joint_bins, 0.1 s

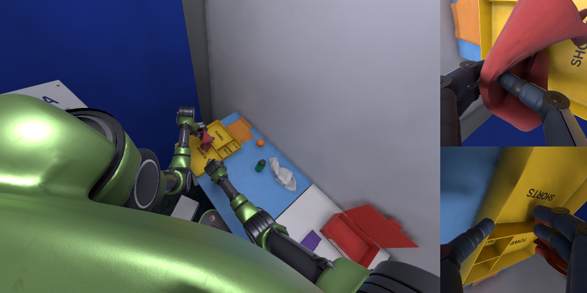R joints -58 15 63 -26 -76 -20, 427 225 92, 39 50 -77, -15 86 49, 44, tips 0 -31 145, 12 30 146, -12 30 146. L joints 24 12 90 -5 -105 -54, 557 372 201, 49 -27 -83, -73 40 -56, 3, tips 0 -8 140, 12 -28 146, -12 -29 146. Torso joints 793. Base. Camera 94 30 1001, 45 21 -87, 42 -91 0

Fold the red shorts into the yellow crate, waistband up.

128 127 131 125 130 126 120 128 122 128 128 134 128 128 134 128 128 127 129 130 129 130 0 128 128 128 128 128 128 128 128 128 128 128 128 128
